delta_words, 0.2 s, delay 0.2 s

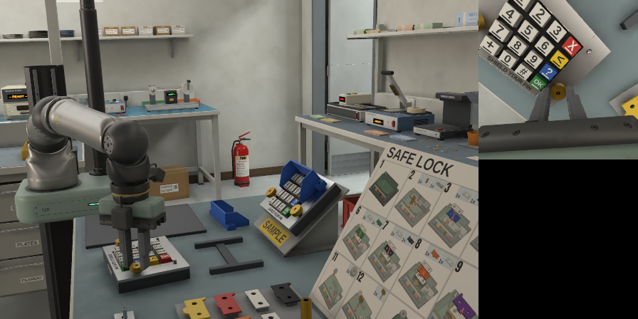R -203 375 867, 0 100 0, 95 0 -32, 24. Base. Camera 428, -1 21 98, 100 3 0

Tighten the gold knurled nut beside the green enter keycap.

R down 1 cw 55 close 12 B500500500
